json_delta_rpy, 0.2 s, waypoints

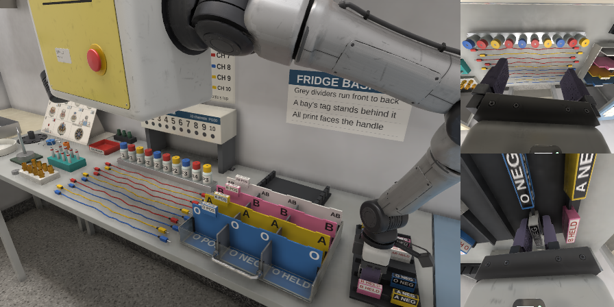R 291 -455 29, 0 0 -100, -97 -23 0, 22. L 393 369 310, 6 -6 -100, -6 -100 5, 94. Base. Camera -354 -528 609, 72 56 -41, 61 -79 -1

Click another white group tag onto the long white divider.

{"right": {"position": {"x": 0.4, "y": -0.1, "z": -0.2}, "rotation": {"roll": -0.1, "pitch": -0.1, "yaw": 0.1}, "grip": 0.00}, "left": {"position": {"x": 0.1, "y": -0.1, "z": -0.1}}, "base": {"forward": 0.0, "left": 0.1, "turn_left": 0.0}}
